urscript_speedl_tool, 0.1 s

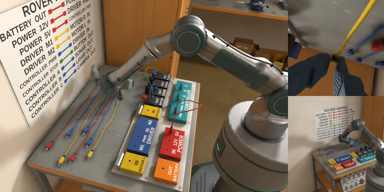R -56 672 914, 23 51 83, -97 1 26, 11. Base. Camera 726, 4 65 76, 100 -5 0

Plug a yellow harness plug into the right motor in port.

speedl(in_tool([-0.088, -0.061, -0.199, 0.14, 0.81, -0.10]), a=5)
rq_move(254)
set_base([0.000, 0.000, 0.00])
